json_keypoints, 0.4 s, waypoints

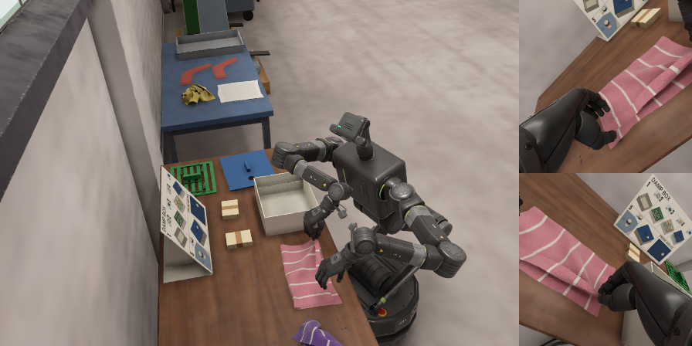R 426 110 70, 0 1 -100, 93 -38 0, 0, tips 15 38 126, 21 51 126, 4 48 126, -13 47 122, -28 49 109. L 509 325 71, 0 0 -100, -88 48 0, 38, tips 15 -20 125, 22 -74 125, 4 -72 125, -12 -72 122, -28 -74 109. Base. Camera 1220 1210 1356, -38 -72 -58, -86 51 -7
{"right": {"points": [426.4, 109.8, 190.0, 416.8, 114.2, 70.1, 435.3, 106.7, 70.0], "thumb": [14.7, 37.9, 125.6], "index": [20.5, 50.8, 125.7], "middle": [3.7, 48.0, 126.2], "ring": [-12.7, 46.8, 121.8], "little": [-27.8, 48.8, 109.2]}, "left": {"points": [508.9, 324.1, 190.8, 484.2, 338.4, 70.8, 534.7, 310.7, 70.9], "thumb": [14.5, -20.4, 124.8], "index": [21.8, -73.7, 125.5], "middle": [4.2, -72.4, 125.2], "ring": [-12.2, -71.5, 121.7], "little": [-27.9, -74.3, 109.4]}, "base": [0.0, 0.0, 0.000]}

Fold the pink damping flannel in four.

{"right": {"points": [425.7, 112.4, 197.6, 416.2, 116.2, 77.6, 434.7, 108.7, 77.6], "thumb": [17.0, 63.0, 116.0], "index": [19.6, 37.7, 120.8], "middle": [4.6, 41.3, 122.6], "ring": [-12.6, 47.4, 121.5], "little": [-27.7, 48.8, 109.2]}, "left": {"points": [505.9, 319.7, 197.8, 480.1, 335.3, 77.8, 532.1, 304.6, 77.9], "thumb": [14.6, -19.0, 124.8], "index": [21.6, -75.2, 125.2], "middle": [3.7, -74.2, 125.0], "ring": [-12.8, -74.7, 121.6], "little": [-27.3, -77.3, 108.8]}}
